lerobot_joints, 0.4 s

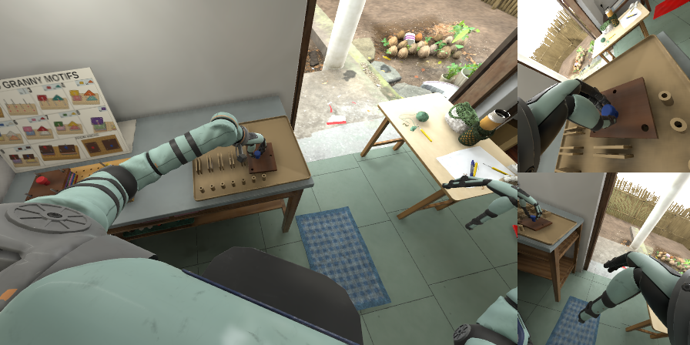R joints 19 22 32 108 110 -138 42, 421 -338 175, -15 40 -90, 94 34 0, 81, tips 13 -10 103, 18 89 104, 3 90 105. L joints 29 43 -34 99 62 -67 28, 499 192 46, 0 0 -100, -85 52 0, 17, tips 12 -26 104, 18 -56 106, 3 -54 105. Torso joints 284. Base. Head 20 54. Camera 104 25 617, 48 20 -85, 34 -94 -3
{"right_j1.pos": 19.3, "right_j2.pos": 22.2, "right_j3.pos": 31.9, "right_j4.pos": 108.4, "right_j5.pos": 110.3, "right_j6.pos": -137.7, "right_j7.pos": 42.3, "right_grip.pos": 100, "right_thumb_x.pos": 12.6, "right_thumb_y.pos": -10.3, "right_thumb_z.pos": 103.3, "right_index_x.pos": 17.8, "right_index_y.pos": 89.0, "right_index_z.pos": 104.3, "right_middle_x.pos": 3.4, "right_middle_y.pos": 89.6, "right_middle_z.pos": 105.3, "left_j1.pos": 29.3, "left_j2.pos": 43.0, "left_j3.pos": -34.1, "left_j4.pos": 99.0, "left_j5.pos": 61.9, "left_j6.pos": -67.1, "left_j7.pos": 27.9, "left_grip.pos": 21, "left_thumb_x.pos": 12.4, "left_thumb_y.pos": -25.9, "left_thumb_z.pos": 104.5, "left_index_x.pos": 18.2, "left_index_y.pos": -56.0, "left_index_z.pos": 105.5, "left_middle_x.pos": 3.4, "left_middle_y.pos": -54.1, "left_middle_z.pos": 104.8, "t1.pos": 283.7, "forward.pos": 0.0, "left.pos": 0.0, "turn_left.pos": 0.0, "pan.pos": 19.9, "tilt.pos": 53.9}

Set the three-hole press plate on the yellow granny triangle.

{"right_j1.pos": 19.3, "right_j2.pos": 22.2, "right_j3.pos": 31.9, "right_j4.pos": 108.5, "right_j5.pos": 110.3, "right_j6.pos": -137.7, "right_j7.pos": 42.4, "right_grip.pos": 100, "right_thumb_x.pos": 12.6, "right_thumb_y.pos": -10.3, "right_thumb_z.pos": 103.3, "right_index_x.pos": 17.8, "right_index_y.pos": 89.0, "right_index_z.pos": 104.3, "right_middle_x.pos": 3.4, "right_middle_y.pos": 89.6, "right_middle_z.pos": 105.3, "left_j1.pos": 23.3, "left_j2.pos": 50.6, "left_j3.pos": -27.2, "left_j4.pos": 112.9, "left_j5.pos": 60.7, "left_j6.pos": -76.9, "left_j7.pos": 48.7, "left_grip.pos": 2, "left_thumb_x.pos": 14.3, "left_thumb_y.pos": -38.9, "left_thumb_z.pos": 100.5, "left_index_x.pos": 17.1, "left_index_y.pos": -46.0, "left_index_z.pos": 102.5, "left_middle_x.pos": 3.3, "left_middle_y.pos": -50.1, "left_middle_z.pos": 103.8, "t1.pos": 283.8, "forward.pos": 0.0, "left.pos": 0.0, "turn_left.pos": 0.0, "pan.pos": 19.9, "tilt.pos": 53.9}
